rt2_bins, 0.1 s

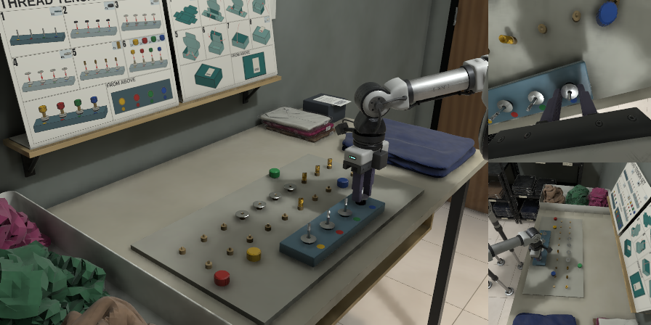R 578 -83 64, 0 0 -100, 10 -100 0, 31. Base. Camera -42 793 597, 70 -59 -40, -64 -77 0

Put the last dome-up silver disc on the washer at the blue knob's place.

0 128 128 126 128 127 128 161 128 128 128
